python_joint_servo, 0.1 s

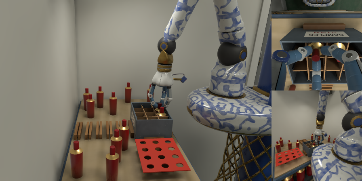R joints -24 19 -32 145 30 20 -94, 334 -27 127, 3 0 -100, 50 86 2, 21, tips 0 -18 146, 15 9 146, -17 9 147. Torso joints 578. Base. Camera 583 880 485, -14 -94 -31, -99 14 4
arm.servo_j([-0.413, 0.325, -0.553, 2.526, 0.522, 0.354, -1.649])
arm.gripper.move(0.021)
arm.move_thumb(0.000, -0.018, 0.146)
arm.move_index(0.015, 0.009, 0.146)
arm.move_middle(-0.017, 0.009, 0.147)
torso.move(0.578)
base.move(0.000, 0.000, 0.000)

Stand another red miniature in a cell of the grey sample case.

arm.servo_j([-0.483, 0.286, -0.616, 2.518, 0.448, 0.398, -1.569])
arm.gripper.move(0.027)
arm.move_thumb(0.000, -0.021, 0.146)
arm.move_index(0.018, 0.010, 0.146)
arm.move_middle(-0.019, 0.011, 0.147)
